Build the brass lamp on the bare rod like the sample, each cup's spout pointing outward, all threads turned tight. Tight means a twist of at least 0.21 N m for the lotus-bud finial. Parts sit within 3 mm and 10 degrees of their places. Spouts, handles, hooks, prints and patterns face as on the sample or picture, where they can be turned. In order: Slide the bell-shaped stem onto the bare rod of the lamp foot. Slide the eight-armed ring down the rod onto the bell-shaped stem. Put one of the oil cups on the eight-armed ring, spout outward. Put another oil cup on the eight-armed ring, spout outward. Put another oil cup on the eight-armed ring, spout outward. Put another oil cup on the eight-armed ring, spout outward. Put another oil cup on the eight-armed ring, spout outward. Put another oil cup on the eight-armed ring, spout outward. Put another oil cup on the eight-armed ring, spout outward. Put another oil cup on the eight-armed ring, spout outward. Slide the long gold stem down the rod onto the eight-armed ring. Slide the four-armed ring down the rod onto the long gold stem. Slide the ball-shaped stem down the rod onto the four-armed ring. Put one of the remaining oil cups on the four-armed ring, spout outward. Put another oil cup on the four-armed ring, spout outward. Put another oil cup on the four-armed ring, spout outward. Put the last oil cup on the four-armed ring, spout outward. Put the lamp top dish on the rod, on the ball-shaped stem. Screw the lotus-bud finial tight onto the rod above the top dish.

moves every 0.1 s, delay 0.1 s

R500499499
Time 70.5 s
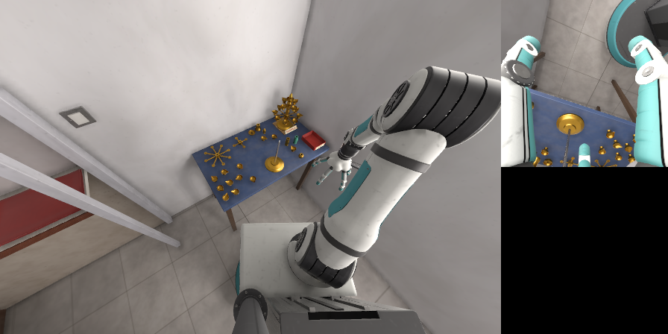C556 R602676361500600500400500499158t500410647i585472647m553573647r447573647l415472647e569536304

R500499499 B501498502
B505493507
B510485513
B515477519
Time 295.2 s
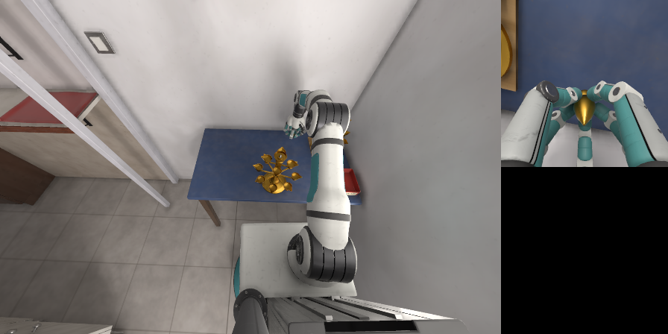C556 R565679434500600500417500555021t500481646i519493646m511515645r490515646l483494646e555572342

R489453474500468500500
R487457469500468500500
R486460466500469500500
R484464463499469500500
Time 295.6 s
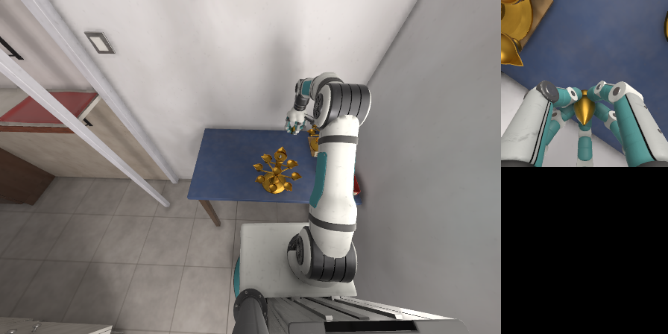C556 R559660422500600501401500510021t500481646i519493646m511515645r490515646l483494646e552553329

R483468460499468500500
R483472457500468500500i482507489m490487491r510483489l520507488
R482474456500468500500
R481475456499468500500
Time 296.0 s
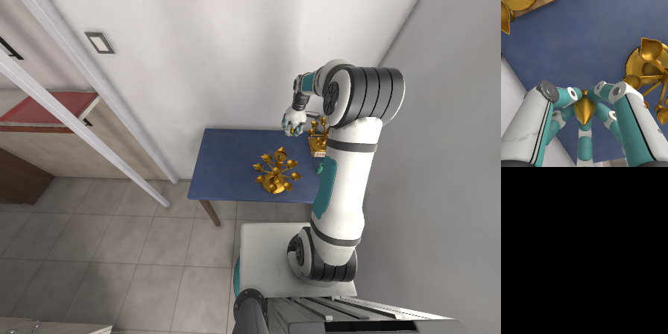C556 R551647403500600502408501462021t500481646i519494646m511515645r490515646l483494646e548537312

R481476456499469499500
R481476455499469499500
R482476455499468500500
R482476455499468500500
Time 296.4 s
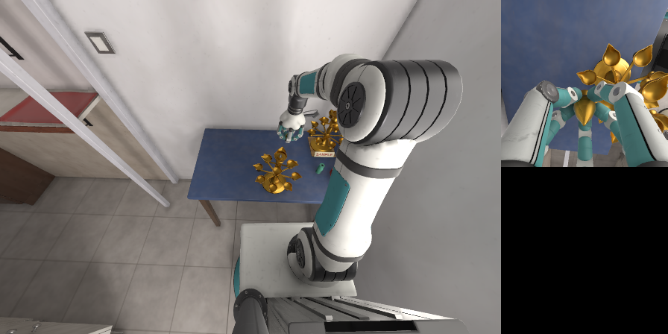C556 R542637384501600501436502423021t500481646i519494646m511515645r490515646l483494646e545528293

R482477457500469500500
R484482461499473500500
R486489466499477500500
R491498477499483500500
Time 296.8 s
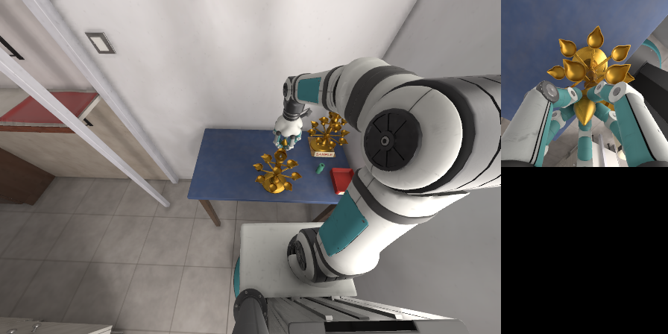C556 R535630367501600502473502404021t500481646i519494646m511515645r490515646l483494646e545523275

R496505488499489500500
R499505495
R500501499500499501500
hold
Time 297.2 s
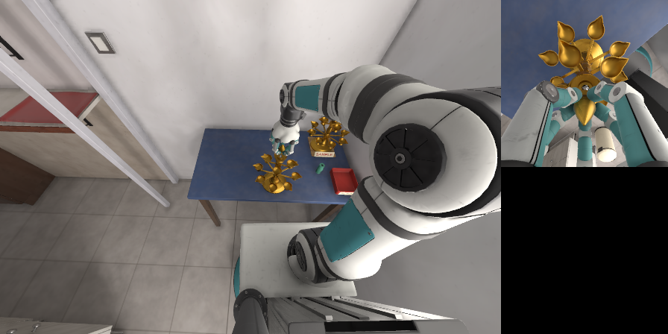C556 R533632364501600501483501401021t500481646i519494646m511515645r490515646l483494646e545523273

R502499499500500500500t501512494i482506489r511483488l520508488
hold
hold
R502503498500500501500
R502508497
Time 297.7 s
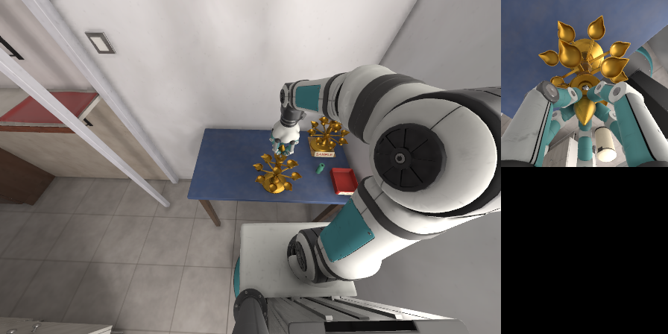C556 R533632364501600501483501401021t500481646i519494646m511515645r490515646l483494646e545523273

R502509498501500501500
R502507499
R502506499
R501505499
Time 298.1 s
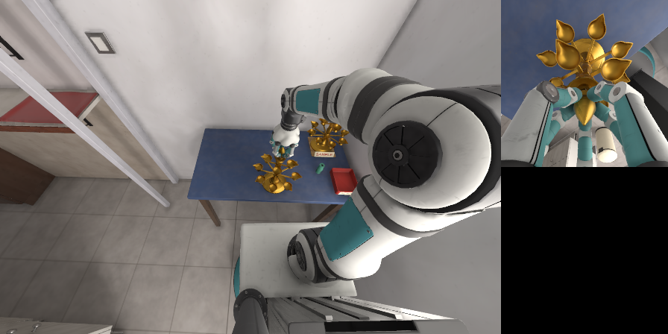C556 R534636364500600502483502401021t500481646i519494646m511515645r490515646l483494646e545523274

R501504499
Rt501512494m490488492
R502499499
Rt501512494
R502499499500502500500t501511494i483505490m491489493l519508488
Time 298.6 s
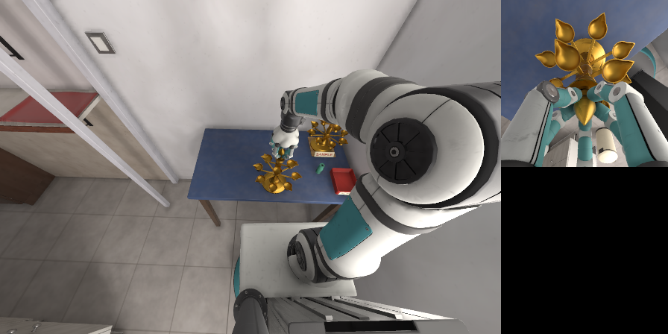C556 R534637363499600502483502401021t500481646i519494646m511515646r490515646l483494647e545523275

R502499499500512500500t501509495i485505492m492491494r509484490l517507489
R502499499500524500500t501509496i486504493m493492495r508485491l516507491
R502499499500537500500t501508496i487504493m494493495r508486491
R502499499500546500500t501508496r507486492l515506492
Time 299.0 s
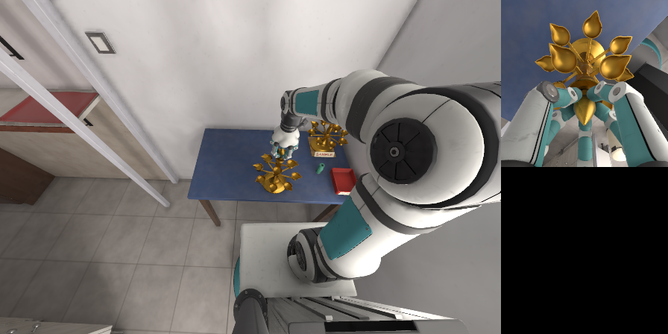C556 R534637363500600502459502409021t500481646i519493646m511515646r490515646l483494647e545523275

R502500499500550500500t501507496i488504494m494493496
R502500499500551500500t501507496i489504494r507487492l514506492
R503499499500551500500t501507496
R503500499500550500500t501507497m494493496
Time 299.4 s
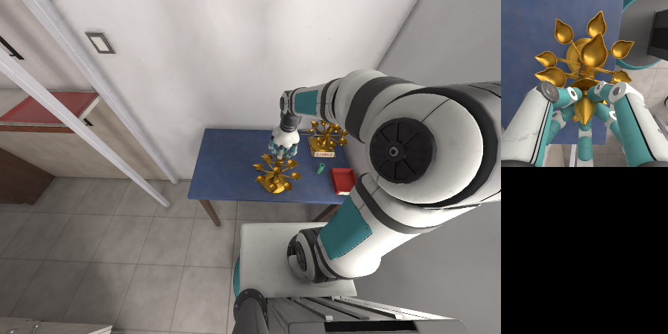C556 R534637364501600502408501461022t500481646i519494646m511516646r490515646l483495647e545523275

R502500499500551500500t501506497l514505492
R502499498500552500500t501506497
R503500498499553500500t501506497m494493496
R502500498499553500500t501506497
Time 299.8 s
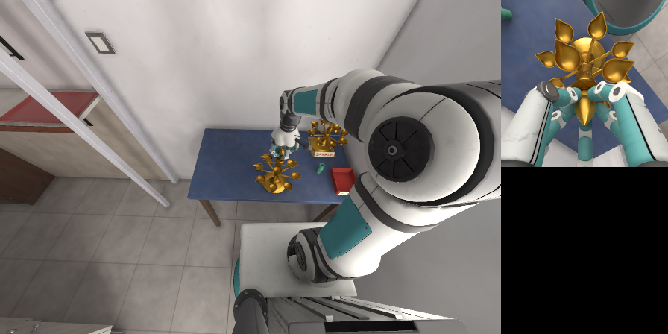C556 R534637364501600501407501536022t500481646i519494646m511516646r490516646l483495647e545524276

R502500498500553500500t501506497
R502500498500553500500t501506497r506486492
R502500498500553500500t501506497
R502500498500553500500t501506497
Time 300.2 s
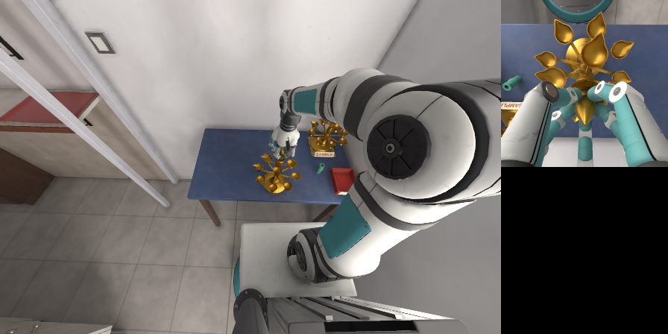C556 R534637364501600499461501592022t500481646i519494646m512516646r490516646l483495646e545524276

R502500498499553500500t501506497
R502500498499553500500t501506497
R501500498500553500500t501506497i489504494m493494496
R501500497500553500500t501506497l513505493
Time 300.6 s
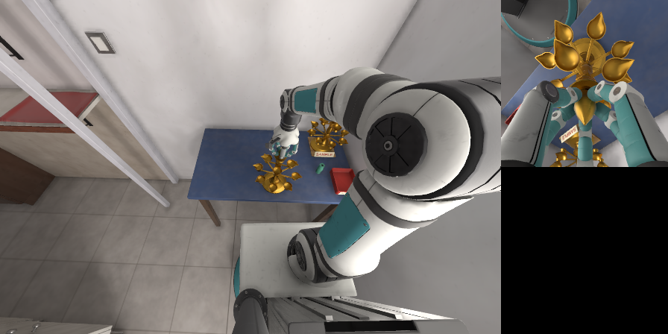C556 R534637363500600498539501592022t500481646i519494646m512515646r491515646l483495646e545524277

R501500498500552500500t501506497i488504494
R501500498500552500500t501506497
R501500498500552500500t501506497
R501500498500552500500t501506497i489504494
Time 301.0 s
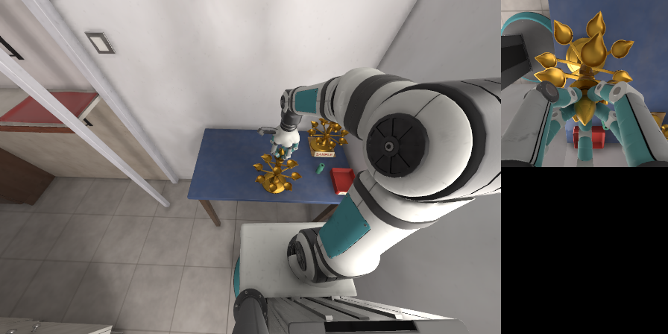C556 R534637363499600499593501537022t500481646i519494646m512516646r490515646l483494646e545524276

R501500498500552500500t501506497
R501500499500553500500t501506497
R501500499500553500500t501506497
R501500499500552500500t501507497
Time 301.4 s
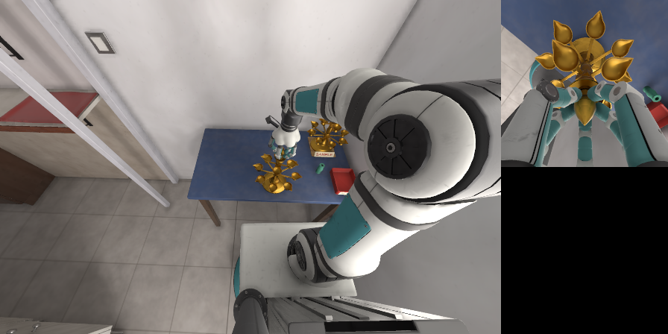C556 R534637363499600499591501459022t500481646i519494646m511515646r490515646l483494647e545524276

R501500499500550500500t501507497
R501500499500543500500t501507496m494495496
R501500499501534500500t501507496
R501500499501521500500t501507496
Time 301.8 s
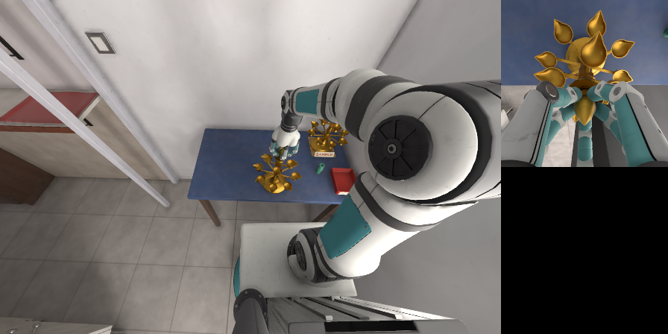C556 R534637363499600500543501410022t500481646i519494646m511515646r490515646l483494647e545523275

R501500499500508500500t501507497l514505492
Rt501507497i489505494
Rt501507497
Rt501506497i490504495m495495497r506488493l512505493
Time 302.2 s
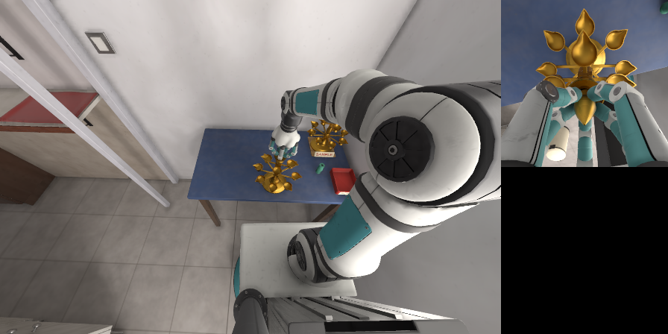C556 R534638363499600501532501405022t500481646i519494646m511515646r490515646l483494647e545523275

Rt501503499i495502498m498498499r503494497l506502497
Rt500499500i500499500m500501500r500500501l500500501
Rr500501500l499500500
Ri501500500m500501500r499501500
Rt500499500m501501500l499500499
Rt500498500i502500500m501502500r499501500l498500500
Rt500496500i504499500m502503500r498503500l496499500
Rm502502500
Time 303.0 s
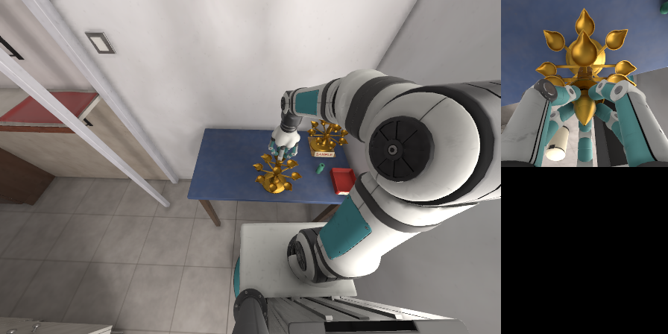C556 R534638363499600501532501405028t500477646i522493646m513518646r489518646l480493647e545523275

Ri502499500m502502500r497503500l496499500
Rt500499500
R502499500500493500500
R502498500500482500500m501501500r499501500
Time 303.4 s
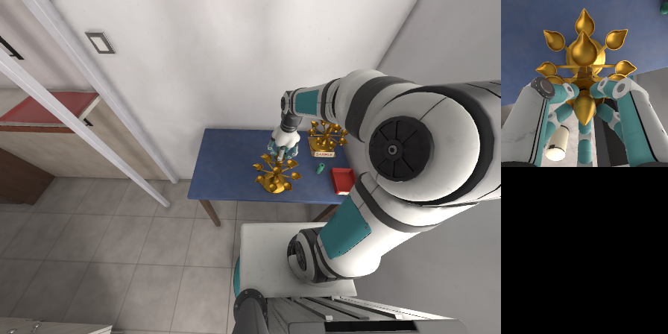C556 R534638363499600501536501407034t500475646i524492646m515520646r486520646l476492647e545524276

R501497499500469499500
R501497499500459499500
R501498499500453499500
R501499499500450500500
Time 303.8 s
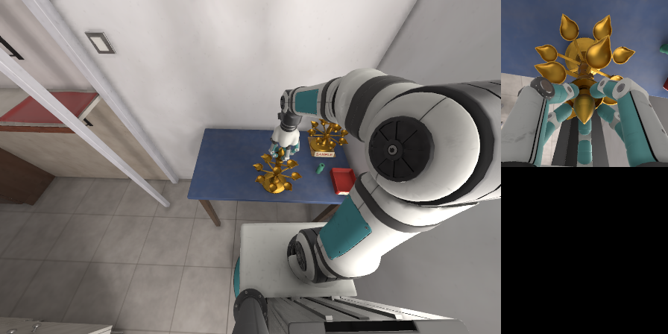C556 R534637363500600500581500442035t500475646i524492646m515521646r485521646l476492647e545523276

R501499499500449500500
R502499500500448500500
R501499500500448500500
R501499499500448500500
